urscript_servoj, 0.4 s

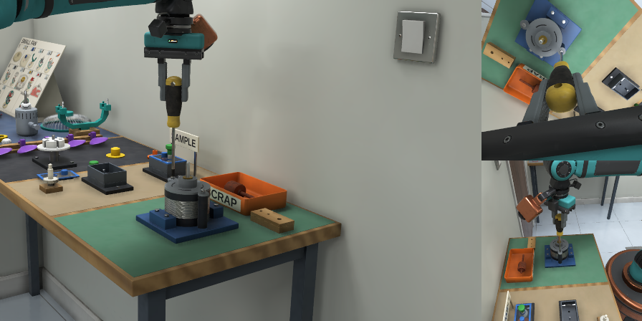R joints 4 3 81 -1 95 -33, 685 -52 256, 0 0 -100, -49 87 0, 31. Camera -278 -803 442, 83 51 -25, 53 -85 4
servoj([0.0695, 0.0471, 1.4158, -0.0093, 1.6667, -0.5831])
rq_move(183)

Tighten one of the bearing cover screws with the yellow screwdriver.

servoj([0.0690, 0.0444, 1.4187, -0.0059, 1.6698, -1.6412])
rq_move(204)
